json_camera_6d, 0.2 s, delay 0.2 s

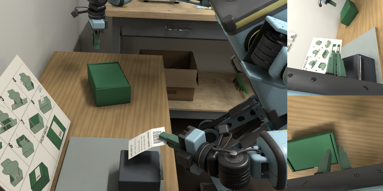R -200 -211 1369, -9 84 53, -29 -53 80, 20. L 57 113 872, -70 -25 67, 20 83 52, 0. Base. Camera 1450, 5 -84 -54
{"right": {"position": [-0.200, -0.211, 1.369], "rotation": [-0.952, 0.082, -0.294, -0.292, -0.529, 0.797], "gripper": 0.020}, "left": {"position": [0.057, 0.113, 0.872], "rotation": [0.681, -0.504, 0.530, 0.205, 0.827, 0.523], "gripper": 0.000}, "base": [0.000, 0.000, 0.000]}

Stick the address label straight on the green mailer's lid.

{"right": {"position": [-0.200, -0.211, 1.369], "rotation": [-0.952, 0.082, -0.294, -0.291, -0.529, 0.797], "gripper": 0.020}, "left": {"position": [0.029, 0.062, 0.946], "rotation": [0.646, -0.524, 0.555, 0.207, 0.820, 0.534], "gripper": 0.000}, "base": [0.000, 0.000, 0.000]}
